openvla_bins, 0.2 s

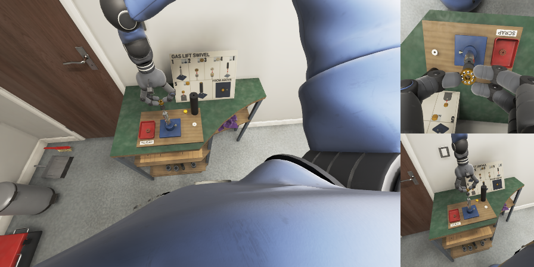R -186 -151 659, 4 48 87, -99 10 -1, 16, tips 0 -20 159, 15 18 160, -15 18 160. Base. Camera 764, 0 -48 -88

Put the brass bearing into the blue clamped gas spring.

128 130 132 128 128 128 2 128 128 128 128 128 128 128 128 128 128 128 128
